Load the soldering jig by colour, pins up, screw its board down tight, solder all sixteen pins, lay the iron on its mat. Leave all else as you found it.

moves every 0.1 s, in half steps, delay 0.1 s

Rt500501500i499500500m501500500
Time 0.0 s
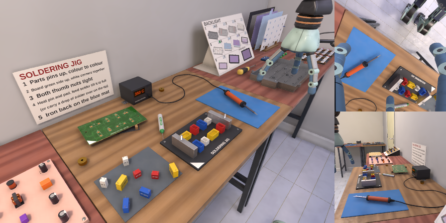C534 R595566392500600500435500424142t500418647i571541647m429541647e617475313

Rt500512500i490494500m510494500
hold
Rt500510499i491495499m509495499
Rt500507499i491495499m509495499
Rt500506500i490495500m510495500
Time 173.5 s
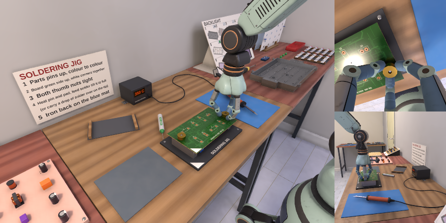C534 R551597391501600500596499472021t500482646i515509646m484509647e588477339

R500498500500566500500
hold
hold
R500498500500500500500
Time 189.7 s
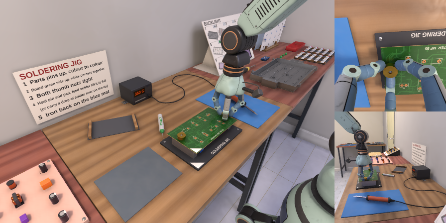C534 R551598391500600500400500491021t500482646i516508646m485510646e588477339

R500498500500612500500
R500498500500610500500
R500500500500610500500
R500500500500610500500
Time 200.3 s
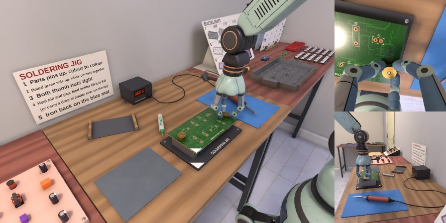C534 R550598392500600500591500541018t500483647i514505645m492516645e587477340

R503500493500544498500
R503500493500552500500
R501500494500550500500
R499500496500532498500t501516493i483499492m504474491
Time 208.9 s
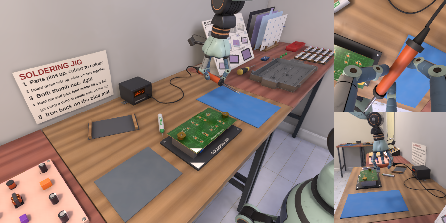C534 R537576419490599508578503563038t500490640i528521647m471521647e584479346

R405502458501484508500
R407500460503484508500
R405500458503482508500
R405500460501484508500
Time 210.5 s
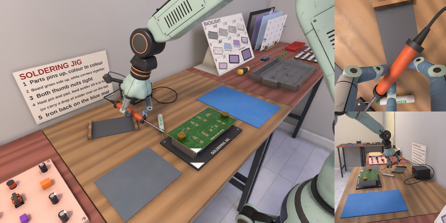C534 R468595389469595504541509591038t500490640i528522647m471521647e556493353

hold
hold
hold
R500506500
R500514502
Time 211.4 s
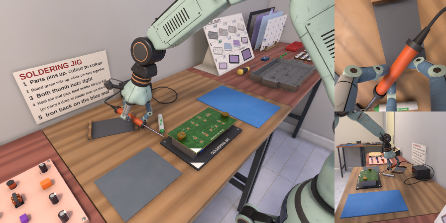C534 R468600389468595504540509591038t500490640i528522647m471521647e554494354

hold
hold
hold
hold
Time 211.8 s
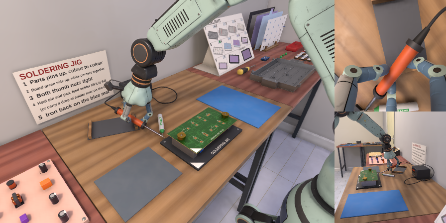C534 R468601389468595504540509591038t500490640i528522647m471521647e554494355

hold
hold
hold
hold
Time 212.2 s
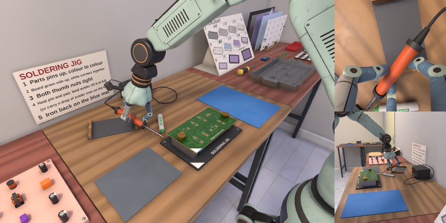C534 R468600389468595504540509591038t500490640i528522647m471521647e554494355

hold
R500484500500500502500
R502462498501500504500
R509432494503498506500
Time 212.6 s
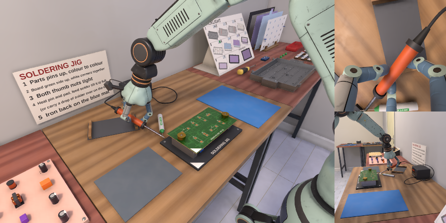C534 R468599389468595504540509591038t500490640i528522647m471521647e554494354

R519412491503498508500
R548426475504500509500
R578456457504500509500
R590476449504500509500
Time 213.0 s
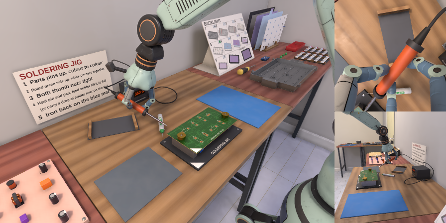C534 R473584386463593506539510592038t500490640i528522647m471521647e566486349

R591486451504500509500
R578496457503500508500
R561504467503500504500
R541514478502500502500
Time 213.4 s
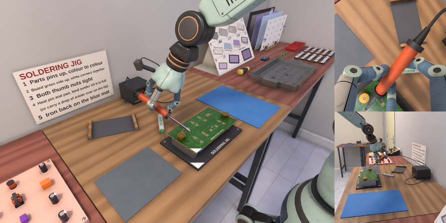C534 R490580377456589509539510592038t500490640i528522647m471521647e585477339

R522522488503500504500
R509522494
R504514497
R502510500
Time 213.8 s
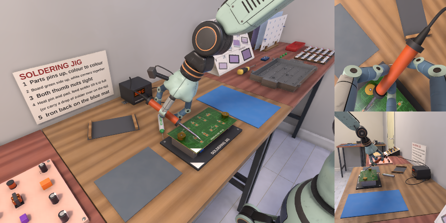C534 R498584373453588511538509592038t500490640i528522647m471521647e589476337

R500508500
hold
hold
hold
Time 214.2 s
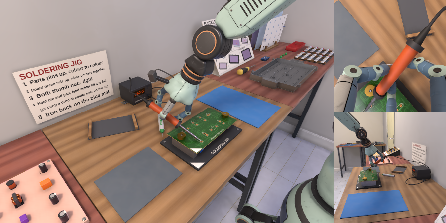C534 R498586373454588511538509592038t500490640i528522647m471521647e588476338

hold
hold
hold
hold
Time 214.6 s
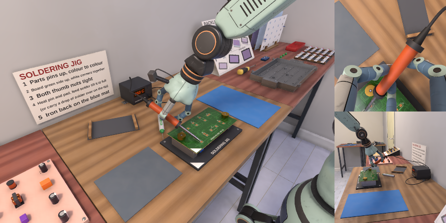C534 R498586373454588511538509592038t500490640i528522647m471521647e588476338

hold
hold
hold
hold
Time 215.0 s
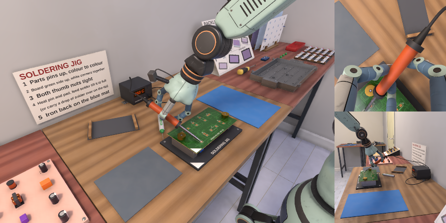C534 R498586373454588511538509592038t500490640i528522647m471521647e588476338

hold
hold
hold
hold
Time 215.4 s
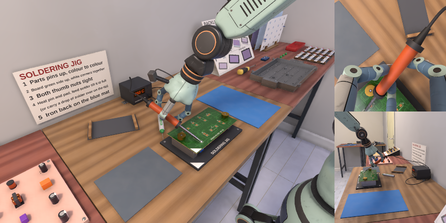C534 R498586373454588511538509592038t500490640i528522647m471521647e588476338

R498486500
R493474505500500498500
R469472518497500496500
R443478533497500492500
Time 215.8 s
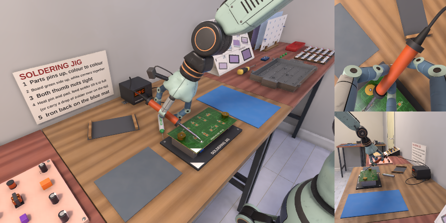C534 R497583373454588511538509592038t500490640i528522647m471521647e589476337

R423492544496500491500
R413504548497500492500
R411514549497500492500
R417522548497500492500
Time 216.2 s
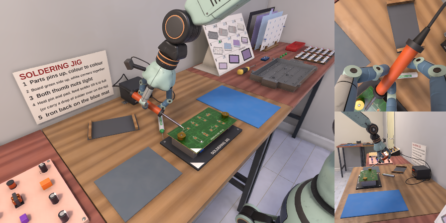C534 R482581382460591508539509592038t500490640i528522647m471521647e575481344

R439548535495500493500
R467572518497500492500
R485570507497500494500
R494554503
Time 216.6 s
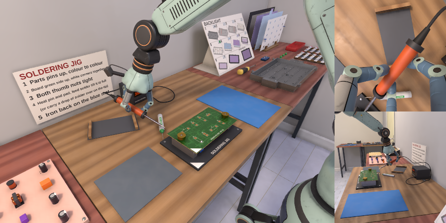C534 R469591389467594505540510591038t500490640i528522647m471521647e558491352

R500534500500500500500
R502518500
R502510500
R500506500
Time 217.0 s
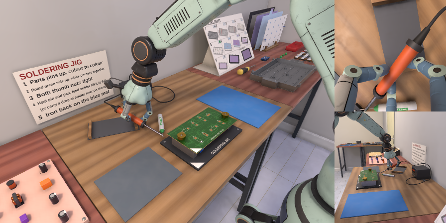C534 R468600389468595504540510591038t500490640i528522647m471521647e554494355

R500504500
hold
hold
hold
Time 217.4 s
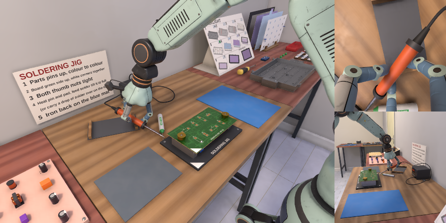C534 R468601389468595504540510591038t500490640i528522647m471521647e554494355

R500498500500500500500
hold
hold
hold
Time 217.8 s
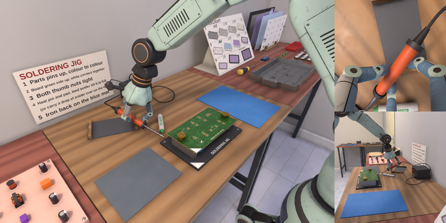C534 R468601389468595504540510591038t500490640i528522647m471521647e554494355

hold
R500486500
R502466500500500502500
R506438497503500506500
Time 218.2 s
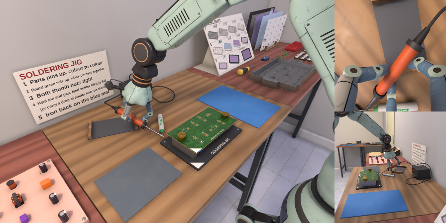C534 R468600389468595504540510591038t500490640i528522647m471521647e554494355

R513418494503500508500
R541426480504500509500
R569448467506500511500
R584470458506500511500
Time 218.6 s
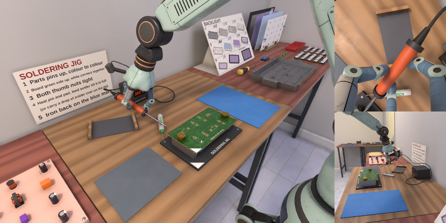C534 R472585387463593506539510592038t500490640i528522647m471521647e564486350

R582484459503500508500
R567498467503500506500
R551508477503500504500
R532518484501500504500
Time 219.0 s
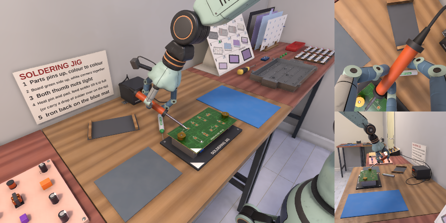C534 R489581379456589510538509592038t500490640i528522647m471521647e582478341

R517522491501500504500
R508520497
R502512500
R500508500
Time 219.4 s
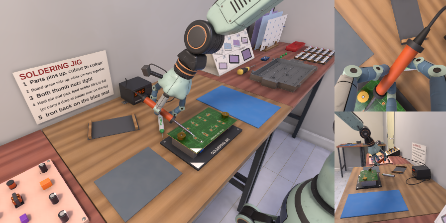C534 R494585377454588511538509592038t500490640i528522647m471521647e585477339

R500506500
hold
hold
hold
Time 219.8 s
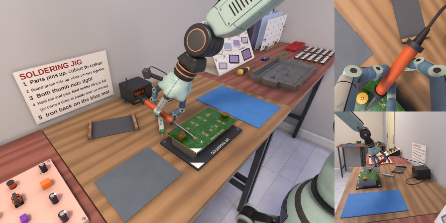C534 R494586377454588510538509592038t500490640i528522647m471521647e584478340

hold
hold
hold
hold
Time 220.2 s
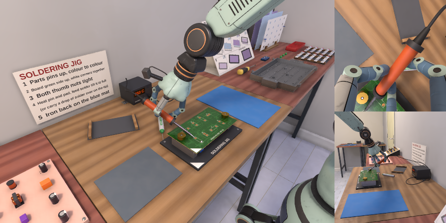C534 R494586377454588510538509592038t500490640i528522647m471521647e584478340

hold
hold
hold
hold
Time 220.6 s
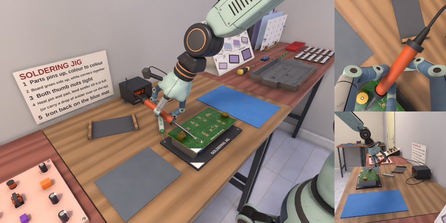C534 R494586377454588510538509592038t500490640i528522647m471521647e584478340

hold
hold
hold
hold
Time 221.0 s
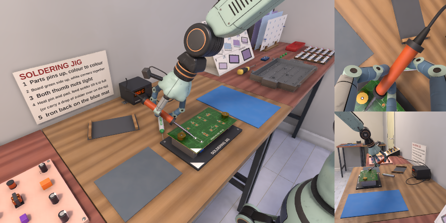C534 R494586377454588510538509592038t500490640i528522647m471521647e584478340

R498486500
R489474504500500498500
R461474519499500494500
R429482535496500491500
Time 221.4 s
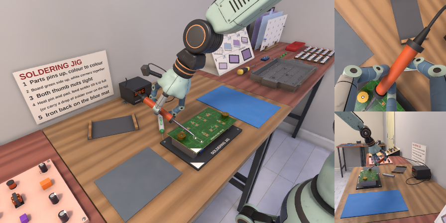C534 R493583377454588510538509592038t500490640i528522647m471521647e584477339

R411496545494500489500
R409514545494500491500
R423544536496500491500
R444570526496500491500
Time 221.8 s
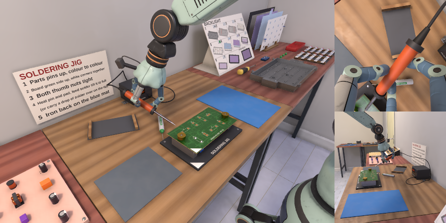C534 R476582386461592507539510591038t500490640i528522647m471521647e568484347

R470574514497500492500
R491562506497500494500
R500542500
R502524500
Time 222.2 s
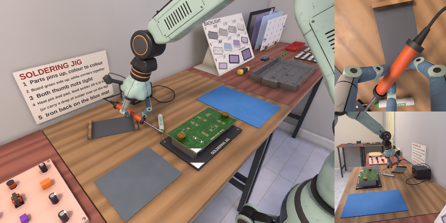C534 R468597389468595504540510591038t500490640i528522647m471521647e555493354

R502514500
R500508500
hold
hold
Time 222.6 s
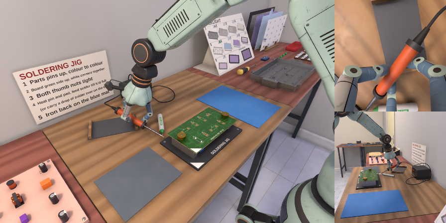C534 R468601389468595504540510591038t500490640i528522647m471521647e553495355

hold
hold
hold
hold
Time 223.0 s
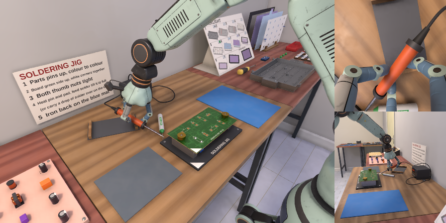C534 R468601389468595504540510591038t500490640i528522647m471521647e553495355

hold
hold
hold
R502480500
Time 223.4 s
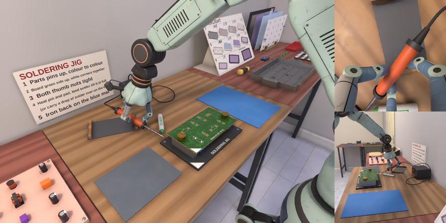C534 R468601389468595504540510591038t500490640i528522647m471521647e553495355

R506458499503500504500
R521434494503500508500
R542424486504500509500
R571442479506500509500
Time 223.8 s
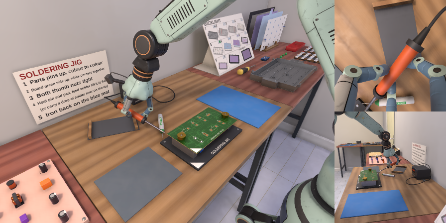C534 R470593389465594505540509591038t500490640i528522647m471521647e559490352

R595472475506500509500
R605486473504500509500
R603490473504500509500
R586496478503500508500
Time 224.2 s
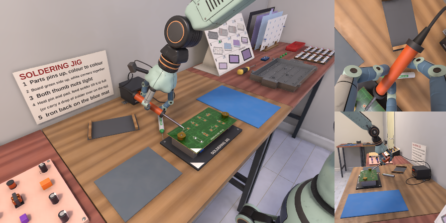C534 R489584384458590509539509592038t500490640i528522647m471521647e578480343

R564504484503500504500
R535510492502500502500
R516512497
R504512499
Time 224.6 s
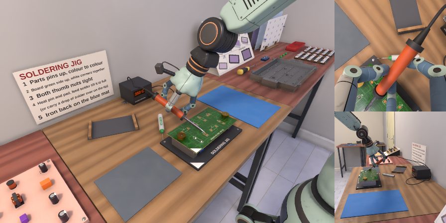C534 R503584380454588511538508592038t500490640i528522647m471521647e589476337

R500508500
R500504500
hold
hold
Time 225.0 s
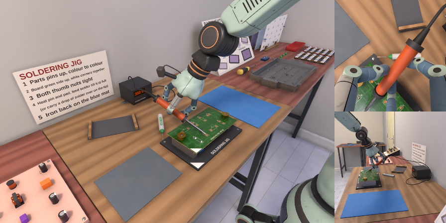C534 R503586380454588511539508592038t500490640i528522647m471521647e589476337

hold
hold
hold
hold
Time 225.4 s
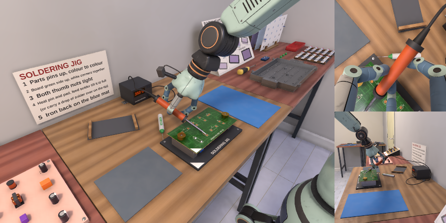C534 R503586380454588511539508592038t500490640i528522647m471521647e589476337

hold
hold
hold
hold
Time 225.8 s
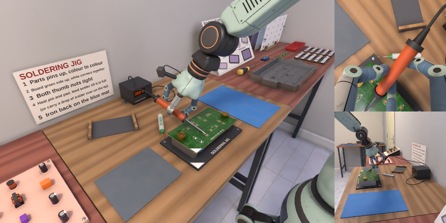C534 R503586380454588511539508592038t500490640i528522647m471521647e589476337

hold
hold
hold
hold
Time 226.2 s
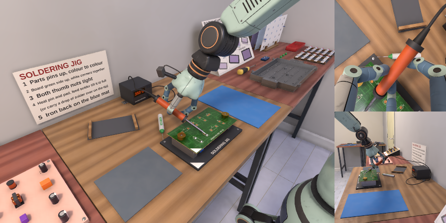C534 R503586380454588511539508592038t500490640i528522647m471521647e589476337

R492488501
R478478504498500498500
R444486514497500494500
R411500524497500492500
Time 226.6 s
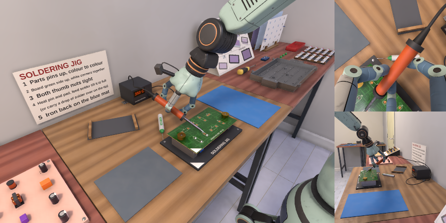C534 R501584381455588511539509592038t500490640i528522647m471521647e588476338

R395510527494500491500
R395512527494500491500
R399524526496500491500
R411540522496500491500
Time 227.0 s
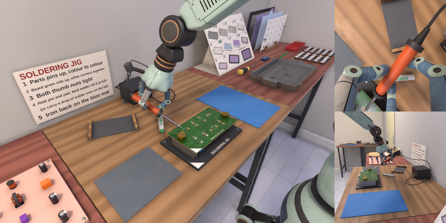C534 R483585385460592508539509591038t500490640i528522647m471521647e570483347

R444556514497500492500
R479562506497500496500
R498548500498500498500
R502528500
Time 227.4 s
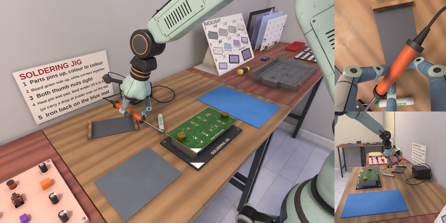C534 R468596389468594505540509591038t500490640i528522647m471521647e555493354

R500516502
R500510500
hold
R502500500
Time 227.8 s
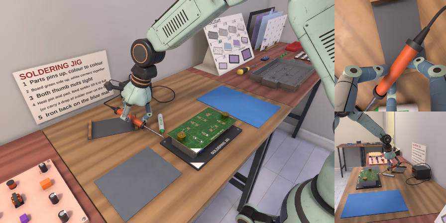C534 R468601389468595504540510591038t500490640i528522647m471521647e553495355

hold
hold
hold
hold
